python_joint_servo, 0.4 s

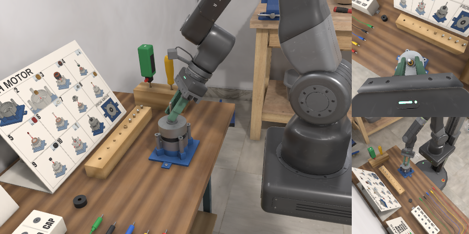R joints 18 24 117 68 28 74, 425 -42 130, 52 29 -80, 48 -88 0, 24. Torso joints 488. Camera 178 674 579, 27 -81 -52, -96 -27 -7
arm.servo_j([0.316, 0.425, 2.047, 1.189, 0.493, 1.291])
arm.gripper.move(0.024)
torso.move(0.488)

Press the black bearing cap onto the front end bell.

arm.servo_j([0.287, 0.347, 2.042, 1.060, 0.513, 1.463])
